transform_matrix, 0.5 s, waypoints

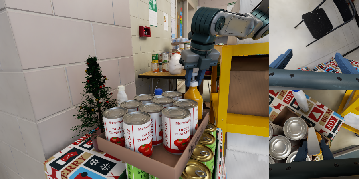R 351 -521 301, -10 -37 -92, -97 23 1, 32. L 757 228 451, 54 -17 -82, 21 -92 33, 110. Camera 735 -82 430, -32 -91 -25, -93 35 -8
right matrix: -0.212 -0.972 -0.097 0.351 -0.899 0.233 -0.371 -0.521 0.383 0.008 -0.924 0.301; gripper: 0.032
left matrix: 0.816 0.211 0.539 0.757 0.352 -0.920 -0.171 0.228 0.459 0.329 -0.825 0.451; gripper: 0.110

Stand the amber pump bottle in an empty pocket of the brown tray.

right matrix: -0.225 -0.969 -0.099 0.351 -0.895 0.246 -0.373 -0.520 0.386 0.004 -0.923 0.266; gripper: 0.062
left matrix: 0.816 0.211 0.539 0.757 0.352 -0.920 -0.172 0.228 0.460 0.329 -0.825 0.452
